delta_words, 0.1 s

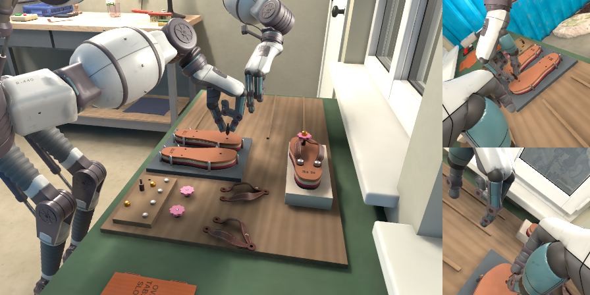R 18 377 839, 5 100 -1, 99 -5 -11, 0, tips 21 45 153, 24 70 155, 9 55 80. L 103 362 979, 1 100 -1, 35 1 93, 47, tips 21 -12 154, 21 -104 155, 9 -54 93. Base. Camera 464, 0 47 88, 100 0 0

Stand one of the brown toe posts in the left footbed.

R left 1 down 6 away 2 tipaway 0t502512496i502488496m500500500 L right 0 open 1t500500500i501500500m500500500 B500500500
